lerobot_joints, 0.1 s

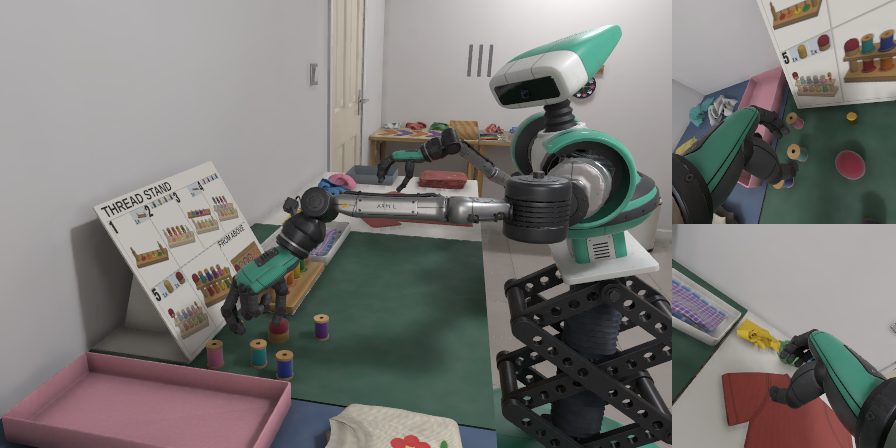R joints 14 52 10 140 30 -75 38, 523 -296 129, 40 -3 -92, 91 -8 40, 47, tips 14 16 124, 21 78 125, 4 78 125, -13 78 122, -28 80 110. L joints 114 72 -100 73 69 -58 43, 631 562 77, 1 -1 -100, -82 -57 0, 45, tips 15 -17 124, 24 -77 125, 7 -77 125, -10 -40 66, -21 -39 60. Torso joints 131. Base. Camera 331 1307 496, 21 -93 -30, -97 -22 1
{"right_j1.pos": 14.3, "right_j2.pos": 52.4, "right_j3.pos": 10.4, "right_j4.pos": 140.1, "right_j5.pos": 29.6, "right_j6.pos": -74.9, "right_j7.pos": 38.1, "right_grip.pos": 49, "right_thumb_x.pos": 14.4, "right_thumb_y.pos": 15.8, "right_thumb_z.pos": 124.3, "right_index_x.pos": 20.8, "right_index_y.pos": 77.6, "right_index_z.pos": 125.1, "right_middle_x.pos": 4.2, "right_middle_y.pos": 77.9, "right_middle_z.pos": 125.1, "right_ring_x.pos": -12.5, "right_ring_y.pos": 78.1, "right_ring_z.pos": 121.9, "right_little_x.pos": -27.8, "right_little_y.pos": 79.6, "right_little_z.pos": 109.6, "left_j1.pos": 113.7, "left_j2.pos": 72.1, "left_j3.pos": -100.1, "left_j4.pos": 73.0, "left_j5.pos": 69.3, "left_j6.pos": -58.3, "left_j7.pos": 42.8, "left_grip.pos": 47, "left_thumb_x.pos": 14.5, "left_thumb_y.pos": -17.0, "left_thumb_z.pos": 124.0, "left_index_x.pos": 23.6, "left_index_y.pos": -77.1, "left_index_z.pos": 125.3, "left_middle_x.pos": 6.5, "left_middle_y.pos": -77.2, "left_middle_z.pos": 124.9, "left_ring_x.pos": -9.9, "left_ring_y.pos": -40.1, "left_ring_z.pos": 66.3, "left_little_x.pos": -21.2, "left_little_y.pos": -39.3, "left_little_z.pos": 59.7, "t1.pos": 131.1, "forward.pos": 0.0, "left.pos": 0.0, "turn_left.pos": 0.0}

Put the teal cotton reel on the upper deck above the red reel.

{"right_j1.pos": 14.3, "right_j2.pos": 52.4, "right_j3.pos": 10.4, "right_j4.pos": 140.1, "right_j5.pos": 29.6, "right_j6.pos": -74.9, "right_j7.pos": 38.1, "right_grip.pos": 49, "right_thumb_x.pos": 14.5, "right_thumb_y.pos": 15.6, "right_thumb_z.pos": 124.3, "right_index_x.pos": 20.8, "right_index_y.pos": 77.7, "right_index_z.pos": 125.1, "right_middle_x.pos": 4.2, "right_middle_y.pos": 77.9, "right_middle_z.pos": 125.0, "right_ring_x.pos": -12.5, "right_ring_y.pos": 78.7, "right_ring_z.pos": 121.9, "right_little_x.pos": -27.8, "right_little_y.pos": 79.4, "right_little_z.pos": 109.6, "left_j1.pos": 112.9, "left_j2.pos": 71.8, "left_j3.pos": -100.2, "left_j4.pos": 71.7, "left_j5.pos": 69.4, "left_j6.pos": -57.4, "left_j7.pos": 42.8, "left_grip.pos": 47, "left_thumb_x.pos": 14.7, "left_thumb_y.pos": -17.4, "left_thumb_z.pos": 124.0, "left_index_x.pos": 23.6, "left_index_y.pos": -77.3, "left_index_z.pos": 125.3, "left_middle_x.pos": 6.5, "left_middle_y.pos": -76.5, "left_middle_z.pos": 124.9, "left_ring_x.pos": -9.9, "left_ring_y.pos": -40.0, "left_ring_z.pos": 65.5, "left_little_x.pos": -21.0, "left_little_y.pos": -39.3, "left_little_z.pos": 59.1, "t1.pos": 131.1, "forward.pos": 0.0, "left.pos": 0.0, "turn_left.pos": 0.0}
